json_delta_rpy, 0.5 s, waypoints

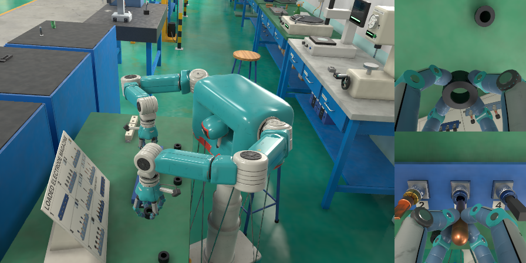R 365 -126 125, -1 1 -100, -97 -26 0, 9, tips 0 -10 122, 10 0 121, 0 12 122, -12 0 122. L 513 239 154, 0 -1 -100, 0 100 -1, 29, tips 0 21 123, 21 0 122, 0 -22 123, -21 0 123. Base. Camera 820 982 936, -46 -73 -51, -87 50 7

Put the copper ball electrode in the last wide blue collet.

{"right": {"position": {"x": -1.7, "y": 0.1, "z": -5.2}, "rotation": {"roll": -0.1, "pitch": -0.6, "yaw": 0.0}, "grip": 0.00, "thumb": {"thumb_x": 0.0, "thumb_y": 25.7, "thumb_z": -19.8}, "index": {"index_x": -33.0, "index_y": 0.0, "index_z": -28.0}, "middle": {"middle_x": -1.0, "middle_y": -36.0, "middle_z": -32.0}, "ring": {"ring_x": 34.8, "ring_y": 0.0, "ring_z": -30.8}}, "left": {"position": {"x": -0.3, "y": -0.1, "z": 0.4}, "grip": 0.11, "thumb": {"thumb_x": -1.0, "thumb_y": -19.0, "thumb_z": -10.0}, "index": {"index_x": -23.0, "index_y": 0.0, "index_z": -13.0}, "middle": {"middle_x": -6.0, "middle_y": 27.0, "middle_z": -15.0}, "ring": {"ring_x": 29.0, "ring_y": 0.0, "ring_z": -17.0}}, "base": {"forward": 0.0, "left": -0.1, "turn_left": 0.0}}
